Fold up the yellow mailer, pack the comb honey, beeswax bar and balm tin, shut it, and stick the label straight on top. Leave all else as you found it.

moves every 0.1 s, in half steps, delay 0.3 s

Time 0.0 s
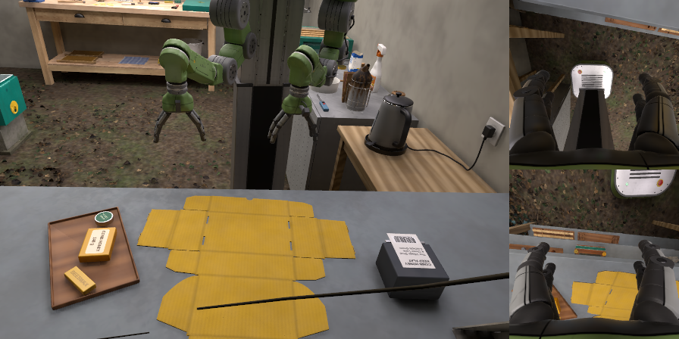C533 R449634505500600500598500520126t518426647i518574647m482574647r482426647e477599571 L542635518500600500402500480126t518574647i518426647m482426647r482574647e571598584

R500498502 L500498502
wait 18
B503496498
B509486493
L500500500 B517473486
B524462479
B529454475
B530451474
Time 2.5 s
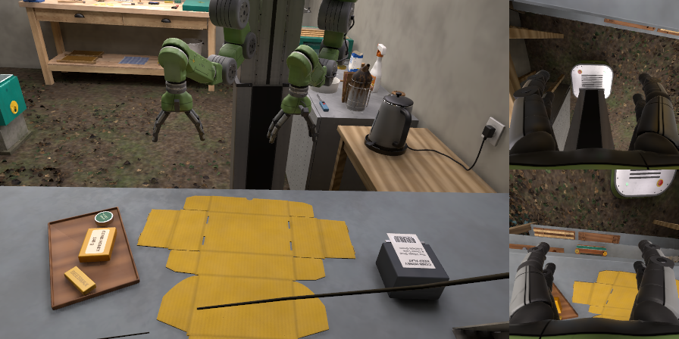C533 R448633504500600500598500519126t518426647i518574647m482574647r482426647e474599569 L540635517500600500402500481126t518574647i518426647m482426647r482574647e568598582

B528453476
B524461480
B518472485
L512496511 B509485491
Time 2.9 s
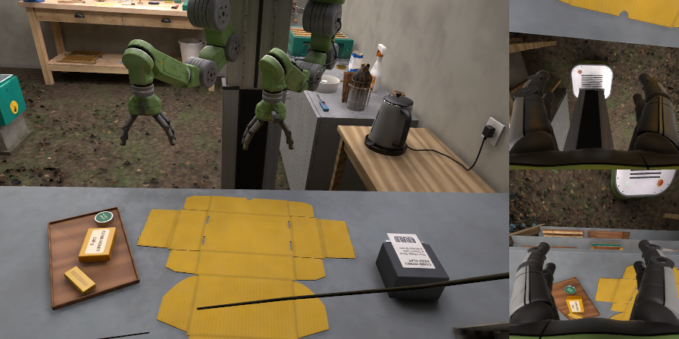C533 R423634494500600500599500512126t518426647i518574647m482574647r482426647e456599559 L516635500500600500401500488126t518574647i518426647m482426647r482574647e550598565

hold
hold
hold
hold
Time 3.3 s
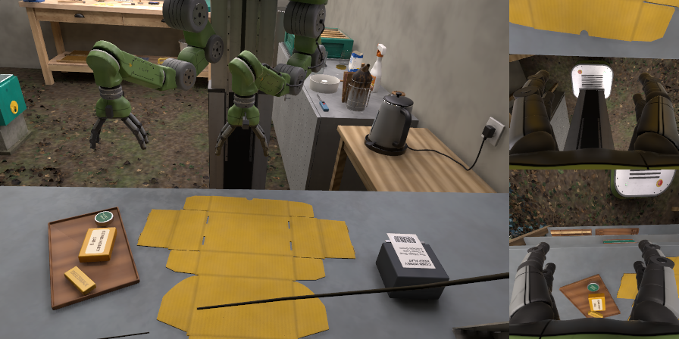C533 R406635489501600500600499507126t518426647i518574647m482574647r482426647e442599553 L499635490501600500400501492126t518574647i518426647m482426647r482574647e537598554

hold
hold
R501500502
hold
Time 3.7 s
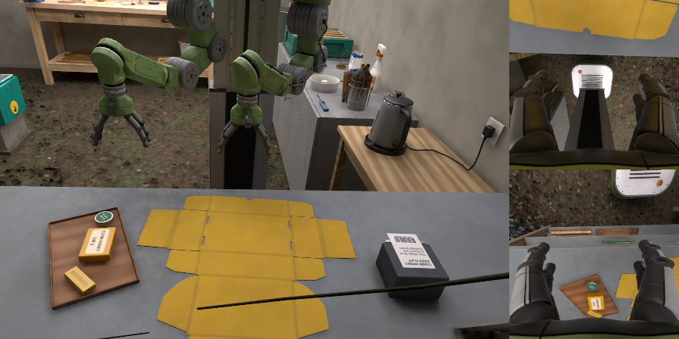C533 R408634490500600500600500507126t518426647i518574647m482574647r482426647e442599552 L501635492500600500400500492126t518574647i518426647m482426647r482574647e537598554

hold
hold
E503501
E521506
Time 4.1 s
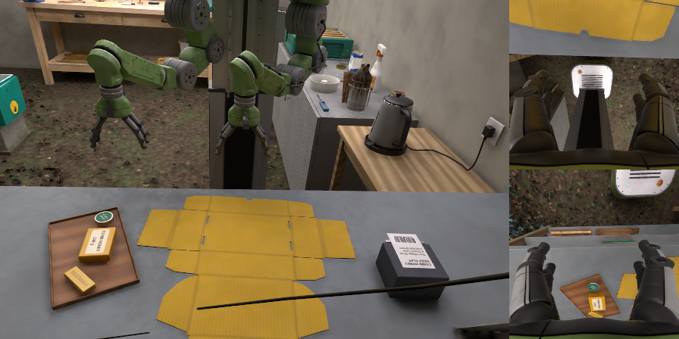C533 R407634489500600500600500507126t518426647i518574647m482574647r482426647e442599552 L500635491500600500400500492126t518574647i518426647m482426647r482574647e537598554

E549513
E576520
E586522
E574519
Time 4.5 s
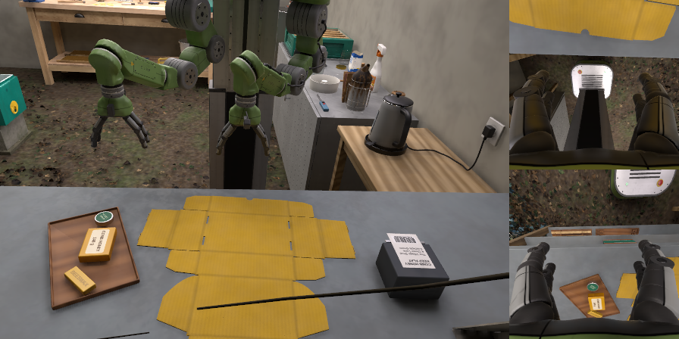C533 R407634490500600500600500507126t518426647i518574647m482574647r482426647e442599552 L500635491500600500400500492126t518574647i518426647m482426647r482574647e537598554

hold
hold
hold
hold
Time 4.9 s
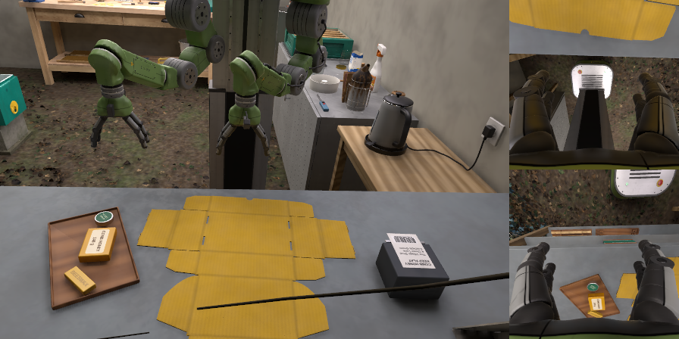C533 R407634490500600500600500507126t518426647i518574647m482574647r482426647e442599552 L500635491500600500400500492126t518574647i518426647m482426647r482574647e537598554

hold
hold
hold
Rt500504500i500496500m500496500r500504500 Lt500495500i500505500m500505500r500495500
Rt500510500i500490500m500490500r500510500 Lt500490500i500510500m500510500r500490500
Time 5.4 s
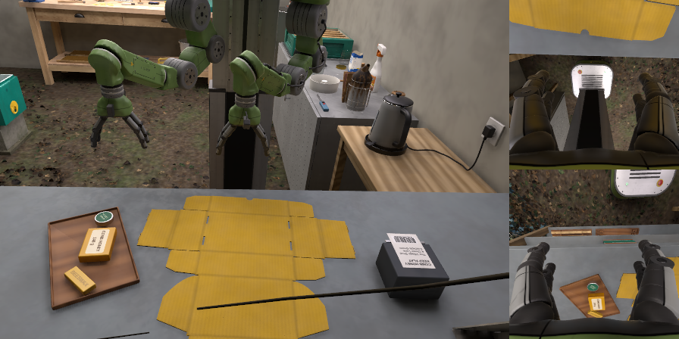C533 R407634490500600500600500507126t518426647i518574647m482574647r482426647e442599552 L500635491500600500400500492126t518574647i518426647m482426647r482574647e537598554

Rt500512500i500489500m500489500r500511500 Lt500488500i500512500m500512500r500488500
Rt500510500i500489500m500489500r500511500 Lt500490500i500511500m500511500r500489500
Rt500507500i500489500m500489500r500511500 Lt500493500i500511500m500511500r500489500
Rt500505500i500489500m500489500r500511500 Lt500495500i500511500m500511500r500489500
Rt500505500i500489500m500489500r500511500 Lt500495500i500511500m500511500r500489500
Rt500506500i500489499m500489499r500511499 Lt500494500i500511498m500511498r500489498
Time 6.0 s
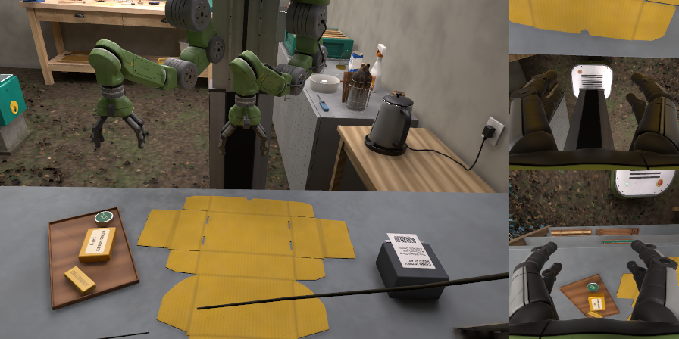C533 R407634490500600500600500507106t518439647i518561647m482561647r482439647e442599552 L500635491500600500400500492106t518561647i518439647m482439647r482561647e537598554

Rt500507499i500489494m500489494r500511494 Lt500493500i500511494m500511494r500489494
Rt500508500i500488489m500488489r500512489 Lt500492500i500512488m500512488r500488488
Rt500509498i500488486m500488486r500512486 Lt500491497i500512486m500512486r500488486
Rt500509494i500496493m500496493r500504493 Lt500491493i500504493m500504493r500496493
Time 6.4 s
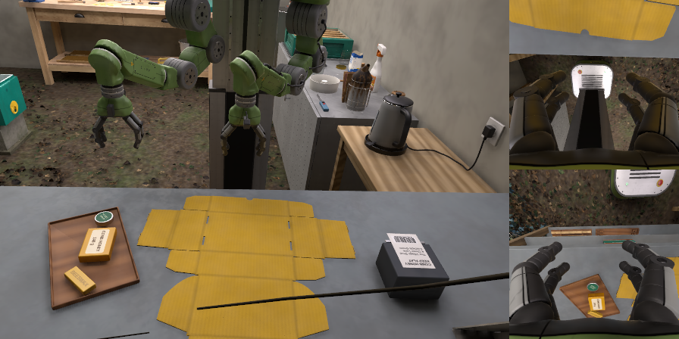C533 R407634490500600500600500507085t518446647i518548647m482548647r482452647e442599552 L500635491500600500400500492085t518554647i518453646m482453646r482547646e537598554

Rt500509491i500497494m500497494r500503494 Lt500491490i500503495m500503495r500497495
Rt500509488i500498497m500498497r500502497 Lt500490488
Rt500509493i500498499m500498499r500502499 Lt500490494i500504498m500504498r500496498
Rt500507501i500491497m500491497r500509497 Lt500502502i500500499m500500499r500500499
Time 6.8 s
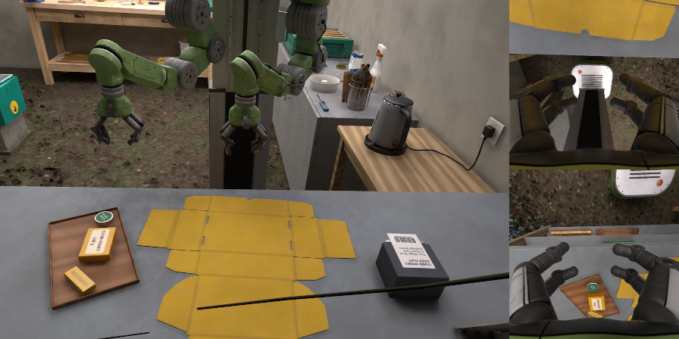C533 R407634490500600500600500507059t518458644i518533634m482533634r482467634e442599552 L500635491500600500400500492058t518542644i518468633m482468633r482532633e537598554

Rt500497502i500500499m500500499r500500499 Lt500502500
Rt500500496i500502500m500502500r500498500 Lt500498497i500501500m500501500r500499500
Rt500500495i500504501m500504501r500496501 Lt500493497i500510497m500510497r500490497
Lt500499498i500500501m500500501r500500501
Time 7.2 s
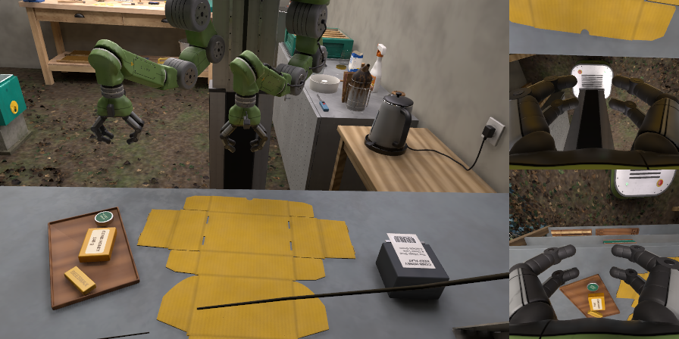C533 R407634490500600500600500507044t518469635i518529631m482529631r482471631e442599552 L500635491500600500400500492046t518532635i518470631m482470631r482530630e537598554

Rt500501498 Lt500500498i500497501m500497501r500503501
hold
hold
hold
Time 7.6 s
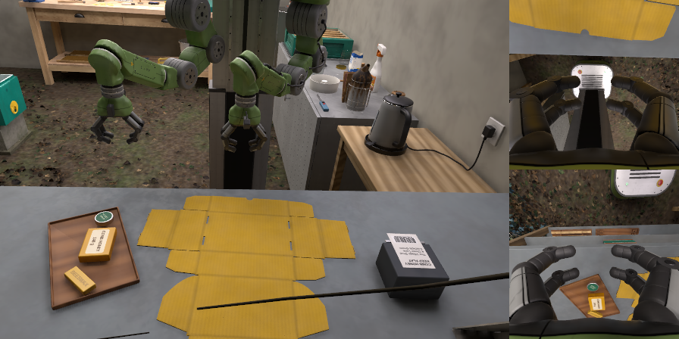C533 R407634490500600500600500507046t518468632i518531631m482531631r482469631e442599552 L500635491500600500400500492039t518530633i518474629m482474629r482526629e537598554

hold
L502498504
R502498504
hold
hold
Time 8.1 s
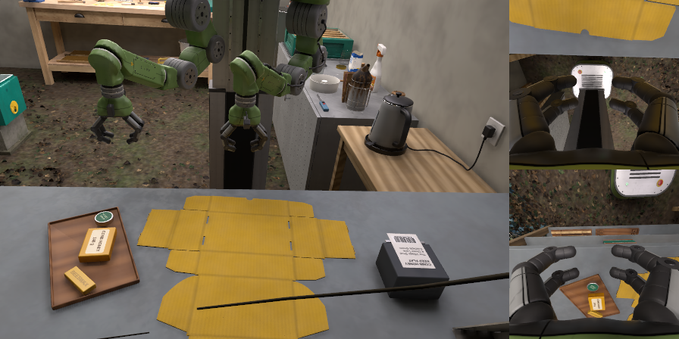C533 R407634490500600500600500507045t518469630i518531631m482531631r482469631e442599552 L500635491500600500400500492045t518531631i518469631m482469631r482531631e537598554

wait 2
L506500498498500498500
L513502493496500496500
L521502486494500494500
L530502478491500489500
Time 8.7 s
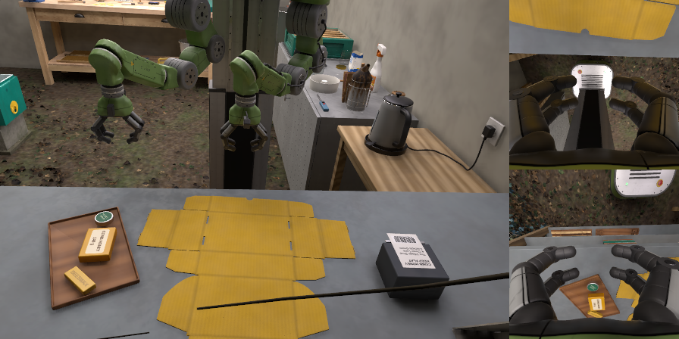C533 R407634490500600500600500507045t518469630i518531631m482531631r482469631e442599552 L500635491500600500400500492045t518531631i518469631m482469631r482531631e537598554

L536504473487500485500
L545504465485500483500
L555504458482500479500e504504500
L564500451480500474500e504502500
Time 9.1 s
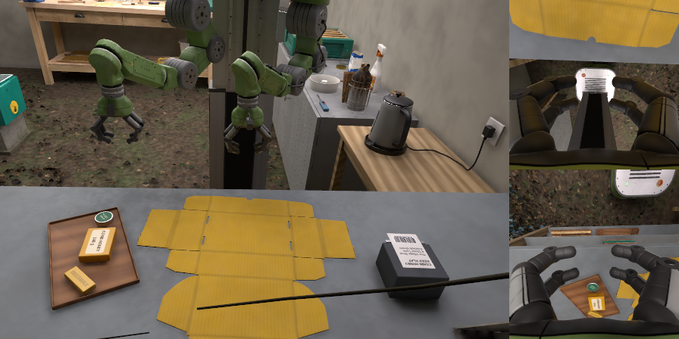C533 R407634490500600500600500507045t518469630i518531631m482531631r482469631e442599552 L505636488505600496400505492045t518531631i518469631m482469631r482531631e537599554

L570494447476500470500e504504500
L579488442474502468500e504506500
L583482438473504464500e504506500
L585474434471506462500e504508498
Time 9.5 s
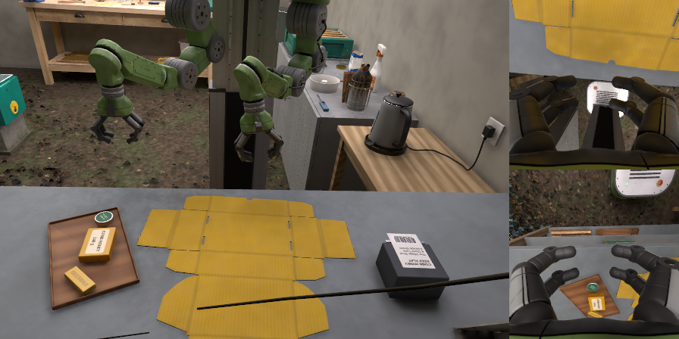C533 R407634490500600500600500507045t518469630i518531631m482531631r482469631e442599552 L516637478520597484402519491045t518531631i518469631m482469631r482531631e538599553

L587464432469506458500e504510498
L587454432467508455500e506508498
L584444430468512451500
L577434432468514449500
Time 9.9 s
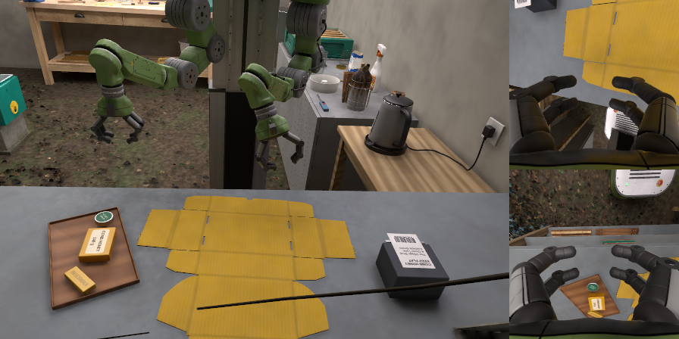C533 R407634490500600500600500507045t518469630i518531631m482531631r482469631e442599552 L534633464542584467409541488045t518531631i518469631m482469631r482531631e539600553

L567426433468516447500e506512500
L557422434470520446500e508510501
L541420437472524444500e508510501
L527418440474528442500e508512503
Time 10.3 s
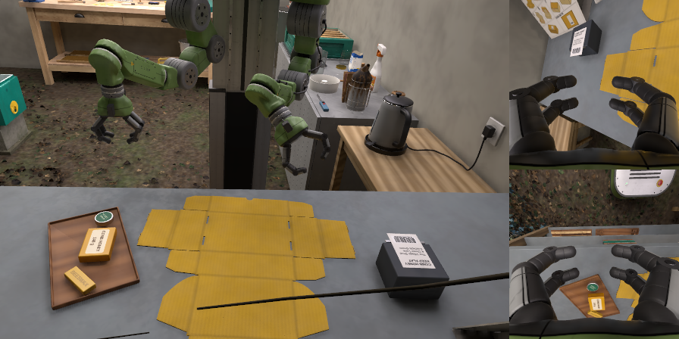C533 R407634490500600500600500507045t518469630i518531631m482531631r482469631e442599552 L552621449563557447426565482045t518531631i518469631m482469631r482531631e540603552

L509422440478532440500
L492432443483536439500
L474442448487538439500
L458460451491540439500
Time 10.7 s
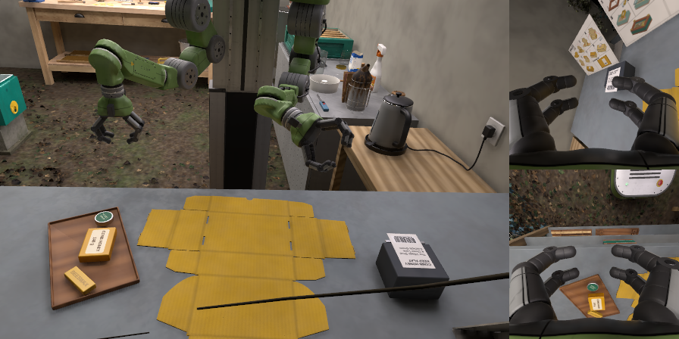C533 R407634490500600500600500507045t518469630i518531631m482531631r482469631e442599552 L561603434568518429453585477046t518531631i518469631m482469631r482531631e541604551

L445482454497544440500e510512503
L435506459505546440500e512508503
L428528466512548443500
R502500502 L426550474518548443500
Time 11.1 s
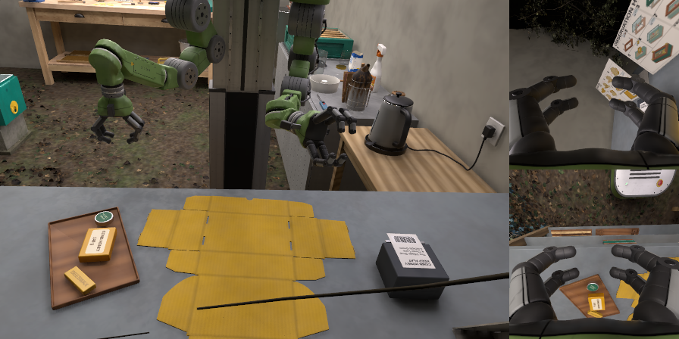C533 R407634490500600500600500507045t518469630i518531631m482531631r482469631e442599552 L557591423552488415483596476046t518531631i518469631m482469631r482531631e543608551

L425566480522548446500
L429578487526548448500
L434580495528546452500e509506489
L440580503530546454500e507508484
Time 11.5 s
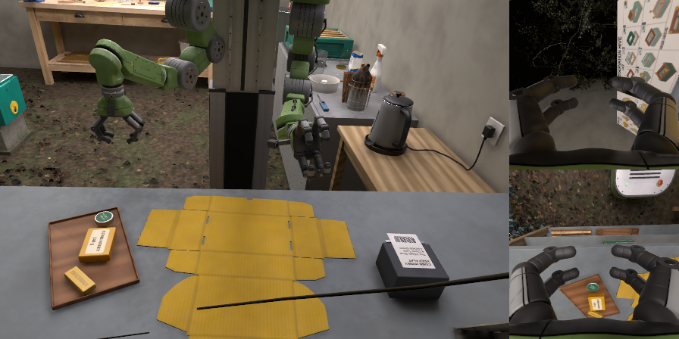C533 R407634490500600500600500507045t518469630i518531631m482531631r482469631e442599552 L540595413509480403522596482045t518531631i518469631m482469631r482531631e545609551

L449578508533544456500e506504478
L459566513533540456500e506498472
L471558516533536458500e504494470
L485550517533532458500e505492466
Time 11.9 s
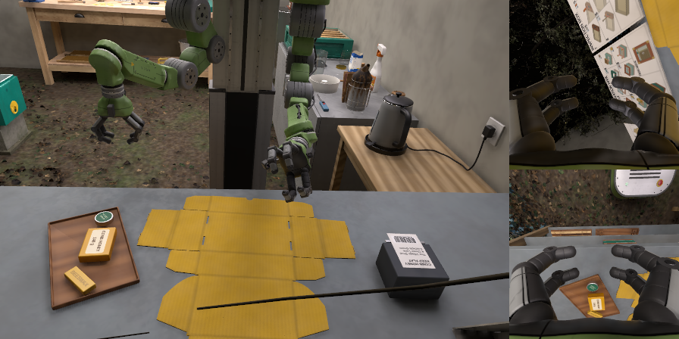C533 R407634490500600500600500507045t518469630i518531631m482531631r482469631e442599552 L526610411478498403547587487046t518531631i518469631m482469631r482531631e546611549

L500544520533528460500e503490464
L514536521531522460500e503488464
L526532524531518460500e503488464
L536526525531514460500e503486464
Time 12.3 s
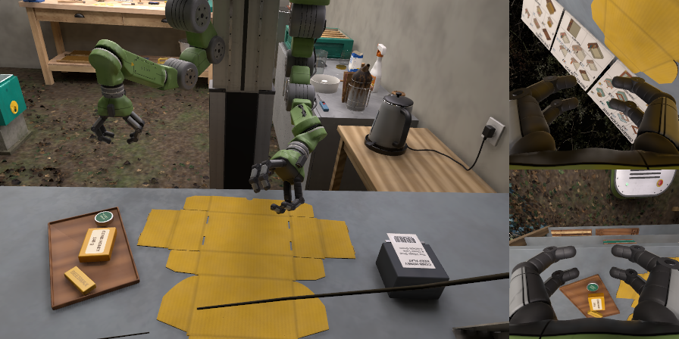C533 R407634490500600500600500507045t518469630i518531631m482531631r482469631e442599552 L517626414455534417572569490046t518531631i518469631m482469631r482531631e547611543

L548522526531510460500e503486464
L556516526529508462500e503484466
L562510527529504462500e502484468
L566504527527502464500e502486468
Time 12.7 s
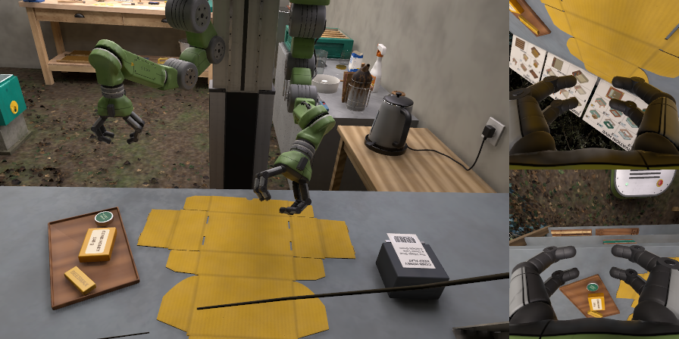C533 R407634490500600500600500507045t518469630i518531631m482531631r482469631e442599552 L522635419459563434587548492046t518531631i518469631m482469631r482531631e548609537

L566496525525500466500e502486470
L566494525523498468500e502486474
L562488525520496471500e502486476
L560486525518496473500e502488478
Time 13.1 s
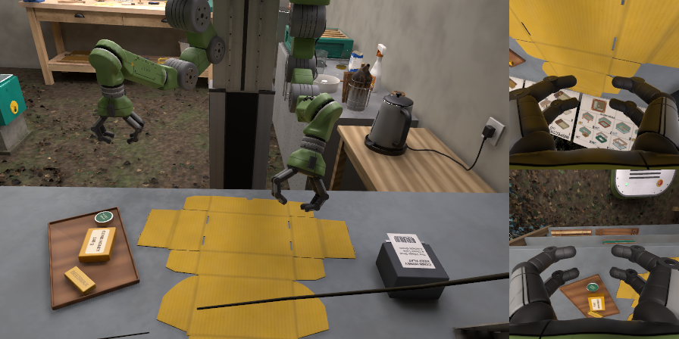C533 R407634490500600500600500507045t518469630i518531631m482531631r482469631e442599552 L534638424475582448596527496046t518531631i518469631m482469631r482531631e549606531

L554484522516496475500e502488480
L549482520514496477500e501488482
L543482517511496481500e501490484
L535484515509496485500e503490488
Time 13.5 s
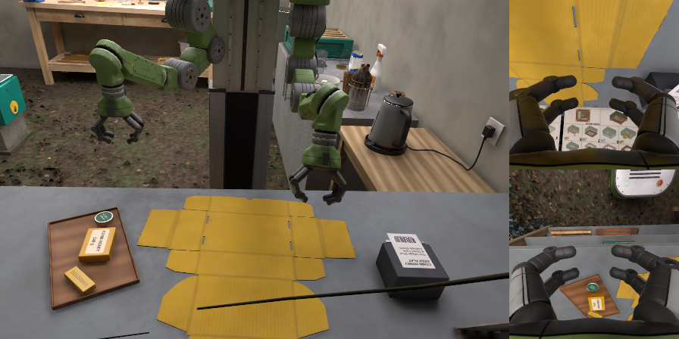C533 R407634490500600500600500507045t518469630i518531631m482531631r482469631e442599552 L550636430497593463600503500046t518531631i518469631m482469631r482531631e549604527

L529486514509498487500e501494488
L521488512507498490500
L514492507504498494500
L508496505
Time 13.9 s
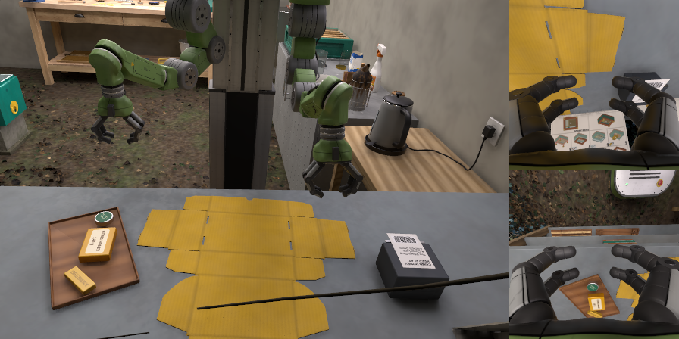C533 R407634490500600500600500507045t518469630i518531631m482531631r482469631e442599552 L559633434510595470599490502046t518531631i518469631m482469631r482531631e550602524

L502498502500500498500
hold
hold
hold
